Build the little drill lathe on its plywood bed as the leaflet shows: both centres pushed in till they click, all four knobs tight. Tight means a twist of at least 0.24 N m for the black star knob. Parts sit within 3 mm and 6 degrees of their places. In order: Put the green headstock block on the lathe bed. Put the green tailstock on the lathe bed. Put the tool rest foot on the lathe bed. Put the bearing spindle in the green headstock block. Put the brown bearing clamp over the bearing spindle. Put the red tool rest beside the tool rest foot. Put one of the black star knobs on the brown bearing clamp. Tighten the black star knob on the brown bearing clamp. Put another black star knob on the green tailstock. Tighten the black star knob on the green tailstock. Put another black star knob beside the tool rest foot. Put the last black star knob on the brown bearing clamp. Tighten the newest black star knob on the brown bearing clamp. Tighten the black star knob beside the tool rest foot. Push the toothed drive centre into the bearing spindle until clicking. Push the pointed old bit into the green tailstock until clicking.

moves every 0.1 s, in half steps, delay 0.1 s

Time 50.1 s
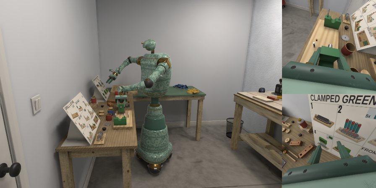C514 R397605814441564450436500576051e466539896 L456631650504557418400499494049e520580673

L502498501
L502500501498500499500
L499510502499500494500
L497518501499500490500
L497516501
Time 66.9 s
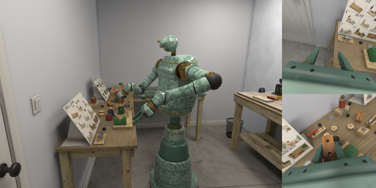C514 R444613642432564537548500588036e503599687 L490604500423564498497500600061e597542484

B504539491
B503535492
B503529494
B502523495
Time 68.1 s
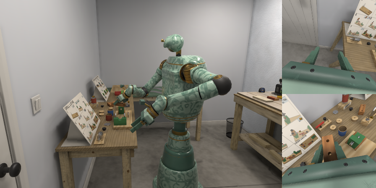C514 R449613621434564540551500586036e510599665 L489604478423564501501500600061e596542457

B499530493
B498535492
B498539492
B498542491
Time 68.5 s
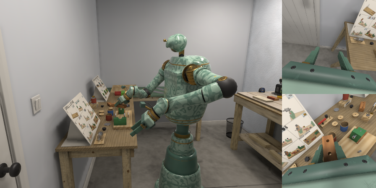C514 R453613610435564541553500585036e515599652 L490604466423564503504500600061e596542443

B498545490
B498548489
B497549489
B497550489
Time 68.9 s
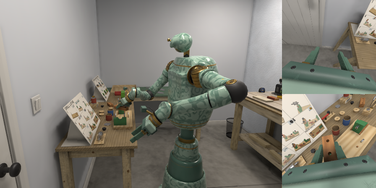C514 R459613595436564543556500583036e522599635 L491604449423564505507500600061e596542423

B498550489
B498550488
B498549489
B498547490
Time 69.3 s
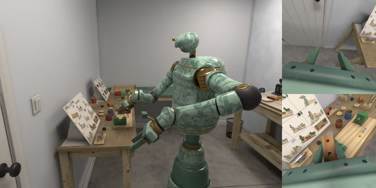C514 R464613578438564546559500581036e529599616 L491604432424564508510500599061e596542402

B498544490
B498541490
B498537491
B498533493
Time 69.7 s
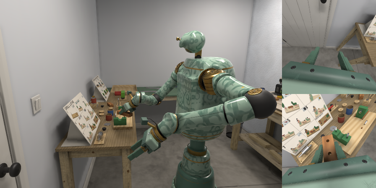C514 R468613564439564547561500579036e534599600 L491604417424564510513500599061e594542384

B498529494
B499524495
B499518496
B499512497
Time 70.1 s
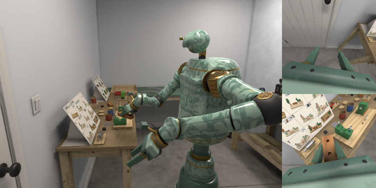C514 R470613556440564548562500578036e536599591 L491604408424564511515500599061e594542374

B499507498
hold
hold
hold
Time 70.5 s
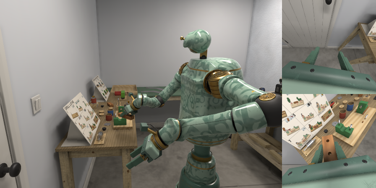C514 R471613555440564549563500578036e537599589 L491604407424564511515500599061e594542372

R501500544500512500500
R503498589500526500500
R502498608499530502500
R502498608500532500500
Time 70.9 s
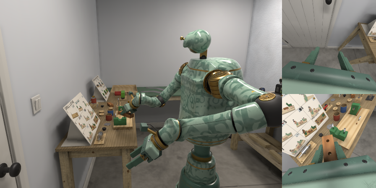C514 R471613570447564556573500568036e541600595 L491604407424564511515500599061e594542372

R503498606500532500500
R503500606500532500500e515492539
R503500606502530501500
R503498606502530501500
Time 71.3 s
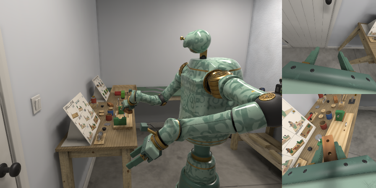C514 R471613593462564567587501549036e544599603 L491604407424564511515500599061e594542372

R505502604499530502500
R506506603499532502500
R505518600500530500500
R503530596500528500500e502472540
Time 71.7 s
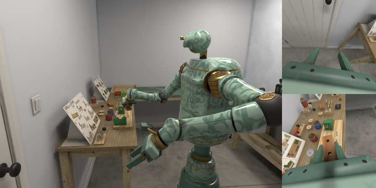C514 R472616615478564574596501528036e546595610 L491604407424564511515500599061e594542372

R503546589499526502500e500472539
R504560580499524502500
R504568573500522500500
R504566563499518502500
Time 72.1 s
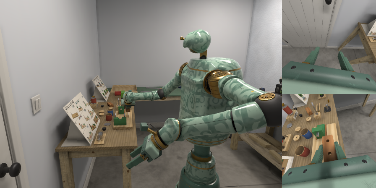C514 R473628633492564577600501510036e545591616 L491604407424564511515500599061e594542372

R503542538499510502500
R501514513
hold
hold
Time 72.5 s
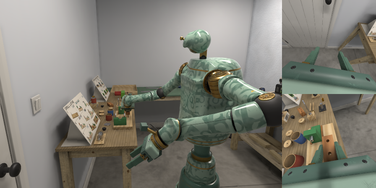C514 R473633638495564577600502505036e545590616 L491604407424564511515500599061e594542372

hold
hold
R499500497
hold
hold
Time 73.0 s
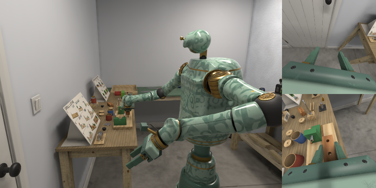C514 R473634637495564577600502505036e545590616 L491604407424564511515500599061e594542372

hold
R504506501499500497500
R506514502501498496500
R503514502
R502512501
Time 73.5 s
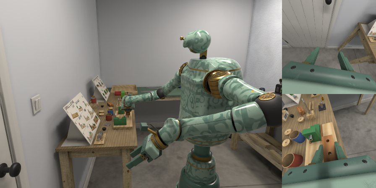C514 R474636638495564577600500506036e545590616 L491604407424564511515500599061e594542372

R500510500
R500510500
hold
hold
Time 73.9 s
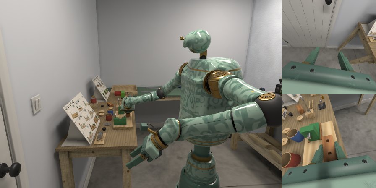C514 R474638638495564577600500506036e545590615 L491604407424564511515500599061e594542372

hold
hold
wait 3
R502514501
R502528501
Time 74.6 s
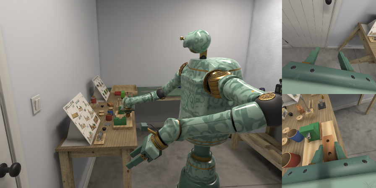C514 R474639638495564577600500506036e545590615 L491604407424564511515500599061e594542372

R501526498
R501518498
R501516498
R502514501
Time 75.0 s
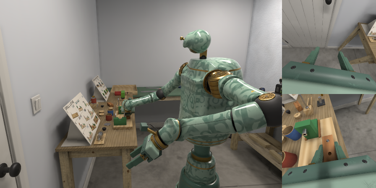C514 R474644638495564577600500506036e544591614 L491604407424564511515500599061e594542372

R502508501
hold
hold
R501502498500500500511
hold
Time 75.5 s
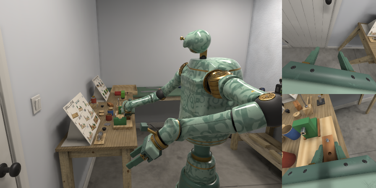C514 R474645638495564577600500506038e544591614 L491604407424564511515500599061e594542372

hold
R502498501
hold
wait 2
R500468486
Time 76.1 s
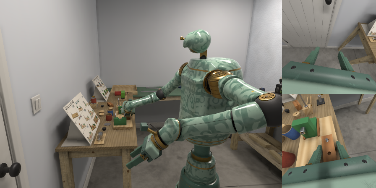C514 R474645638495564577600500506047e544592614 L491604407424564511515500599061e594542372

R505438472
R521432461500498500500
R542444459500494500500
R570466458500490500500
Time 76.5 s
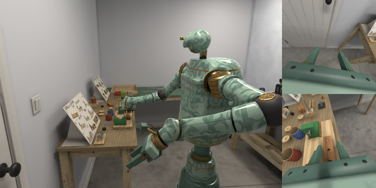C514 R478633630493564576600501509047e549594615 L491604407424564511515500599061e594542372

R591486458501486498500e579526519
R592498449503480499500
R577500439502474501500
R545500429502468501500
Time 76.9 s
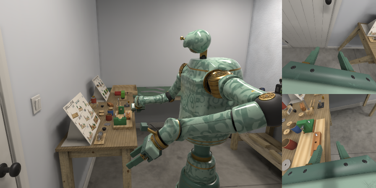C514 R496631619481564575597501524047e566598619 L491604407424564511515500599061e594542372

R515500424503464499500
R489502423503462499500
R474502424502460501506
R467500424502460501500
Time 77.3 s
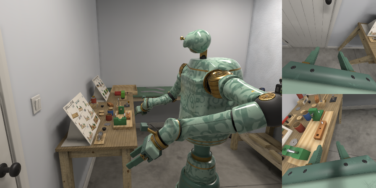C514 R495631603460562568587501550053e565597620 L491604407424564511515500599061e594542372

R463500422502460501505
R460500423502460501500
R460500423499460502505e456482497
R463500422499460502500e456480497
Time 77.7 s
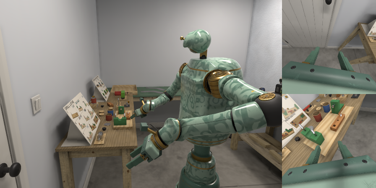C514 R487631586442560555569501572063e557595618 L491604407424564511515500599061e594542372

R463500422499460502504
R462500421502460501500
R463500419502458501500
R462500421501458503500
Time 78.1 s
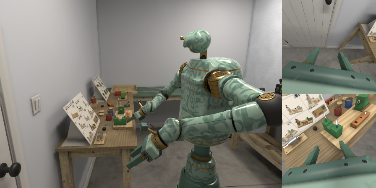C514 R479631570428559536545500589067e548592616 L491604407424564511515500599061e594542372

R457500420499460502500
R446502423499460502500
R432504425500460500500
R415508436502464501500
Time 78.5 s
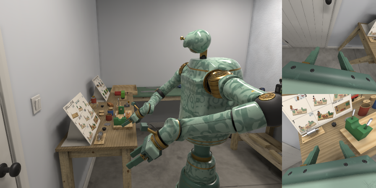C514 R467631553420558515518500598067e539589611 L491604407424564511515500599061e594542372

R402512449499470502500
R395514463499476502500e447468464
R391514475499480502500e447468460
R387516482500484500500
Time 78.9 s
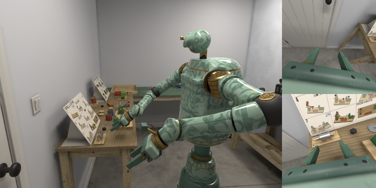C514 R445635545418557501501499600067e528583603 L491604407424564511515500599061e594542372

R395514485500486500500
R435506490
hold
hold
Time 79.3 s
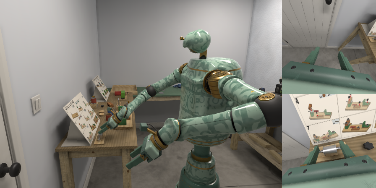C514 R430637542418557496495499600067e522580595 L491604407424564511515500599061e594542372

hold
R488512499497498501500
R476526496497498501495
R476532496
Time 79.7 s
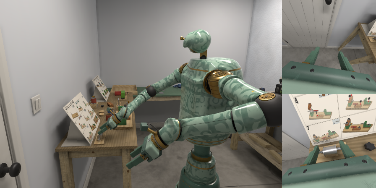C514 R428640542418557495494500600062e521580592 L491604407424564511515500599061e594542372

R483530496499500502500
R491520499
hold
hold
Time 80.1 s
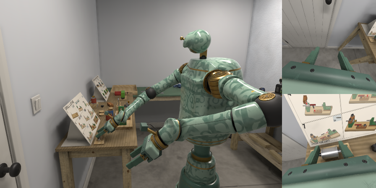C514 R426644542418557494494501600062e521582588 L491604407424564511515500599061e594542372

R502498501500500500460
R500498500500500500460
R500500500500500500460
R500500500500500500490
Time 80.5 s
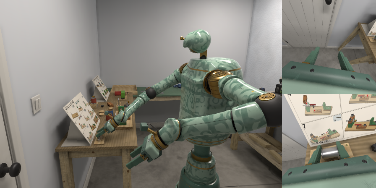C514 R426644542418557495494501600048e521582588 L491604407424564511515500599061e594542372

R500500500500500500490
R500500500500500500490
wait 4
R500478500
R500454500
R501428503
R504414505
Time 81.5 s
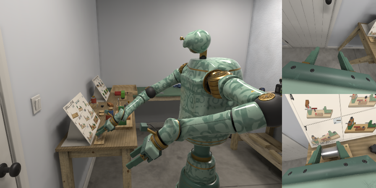C514 R426638542418557495494501600048e520579592 L491604407424564511515500599061e594542372

R504400505
R504394505
R503392509
R509392516
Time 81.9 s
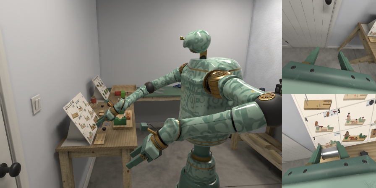C514 R427618543418557494494501600048e519570601 L491604407424564511515500599061e594542372

R518400531
R529414551
R540440570
R550464584
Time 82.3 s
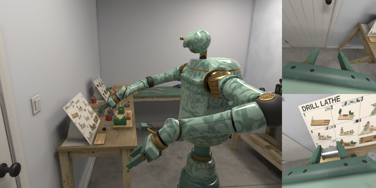C514 R431599551418556494494501600048e523562614 L491604407424564511515500599061e594542372

R552484591500500500500
R553494593
R554498592
R554502592
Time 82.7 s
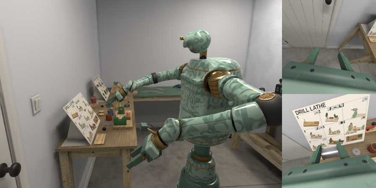C514 R442597570418557494494501600048e537558631 L491604407424564511515500599061e594542372

R552520588
R547540580
R535566560
R523586537
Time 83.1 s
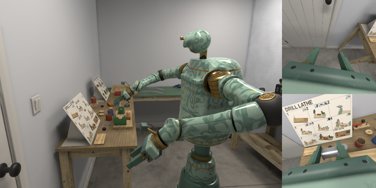C514 R453603588418556494494501600048e550556640 L491604407424564511515500599061e594542372

R513598521
R509594511e496532488
R506558506
R503518502
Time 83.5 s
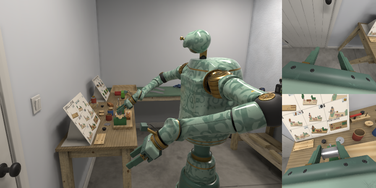C514 R455623592418557494493500600048e551562638 L491604407424564511515500599061e594542372

hold
hold
hold
hold
hold
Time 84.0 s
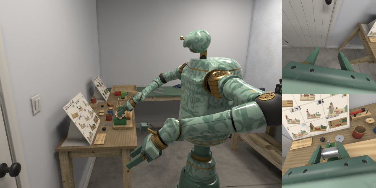C514 R455624592418557494494500600048e551562638 L491604407424564511515500599061e594542372

R500496500
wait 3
R500504500
R500512500
R502520501
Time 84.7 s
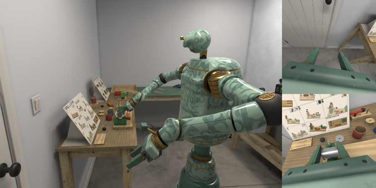C514 R455625593418557494494500600048e550563638 L491604407424564511515500599061e594542372

R503522499
R503520499
R501516498
R500514500
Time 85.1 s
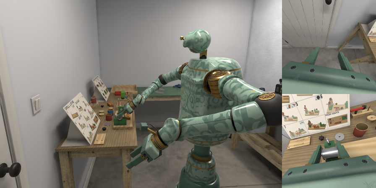C514 R455630592418557494494501600048e550565636 L491604407424564511515500599061e594542372

R502512501
hold
hold
R501502498498500499510
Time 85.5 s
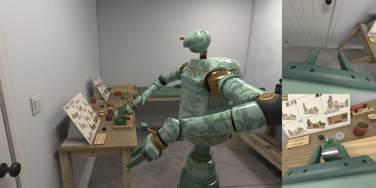C514 R455631593418556494494500600048e550566636 L491604407424564511515500599061e594542372

hold
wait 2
R502498501
hold
hold
